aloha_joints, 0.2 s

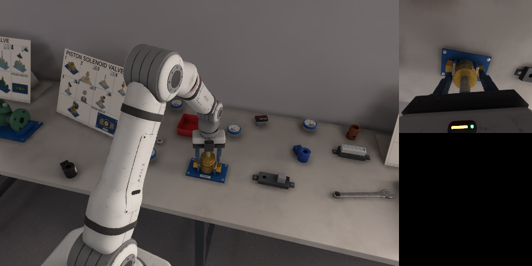R joints 4 32 109 0 38 152, 568 -32 72, 1 0 -100, 42 -91 1, 64. Torso joints 537. Base. Camera -113 -298 849, 68 30 -67, 41 -91 1
[0.062, 0.565, 1.901, -0.005, 0.669, 2.646, 0.59, 0.537, 0.000, 0.000, 0.000]

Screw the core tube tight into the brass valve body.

[0.064, 0.566, 1.900, 0.000, 0.668, 2.177, 0.59, 0.537, 0.000, 0.000, 0.000]
